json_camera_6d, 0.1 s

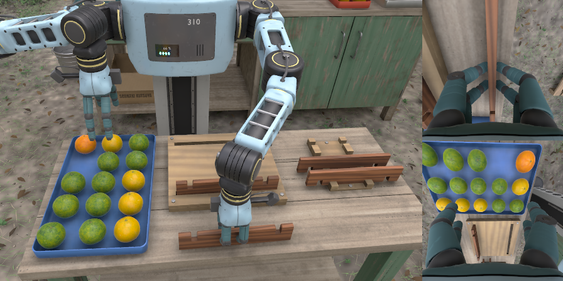R -253 -56 809, -3 76 65, -10 -64 76, 112, tips 19 -66 131, 19 66 131, -19 66 131, -19 -66 131. L 44 210 767, -3 76 65, 11 65 -76, 5, tips 19 10 130, 19 -11 131, -19 -11 131, -19 11 130. Base. Camera 692, 3 -76 -65
{"right": {"position": [-0.253, -0.056, 0.809], "rotation": [-0.995, 0.043, -0.094, -0.099, -0.645, 0.758], "gripper": 0.112, "thumb": [0.019, -0.066, 0.131], "index": [0.019, 0.066, 0.131], "middle": [-0.019, 0.066, 0.131], "ring": [-0.019, -0.066, 0.131]}, "left": {"position": [0.044, 0.210, 0.767], "rotation": [0.993, -0.046, 0.108, 0.112, 0.646, -0.755], "gripper": 0.005, "thumb": [0.019, 0.010, 0.130], "index": [0.019, -0.011, 0.131], "middle": [-0.019, -0.011, 0.131], "ring": [-0.019, 0.011, 0.130]}, "base": [0.000, 0.000, 0.000]}

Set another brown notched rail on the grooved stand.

{"right": {"position": [-0.253, -0.055, 0.809], "rotation": [-0.995, 0.043, -0.094, -0.099, -0.645, 0.758], "gripper": 0.112, "thumb": [0.019, -0.066, 0.131], "index": [0.019, 0.066, 0.131], "middle": [-0.019, 0.066, 0.131], "ring": [-0.019, -0.066, 0.131]}, "left": {"position": [0.044, 0.202, 0.761], "rotation": [0.993, -0.046, 0.108, 0.112, 0.646, -0.755], "gripper": 0.000, "thumb": [0.019, -0.009, 0.120], "index": [0.019, 0.018, 0.113], "middle": [-0.019, 0.018, 0.113], "ring": [-0.019, -0.017, 0.113]}, "base": [0.000, 0.000, 0.000]}
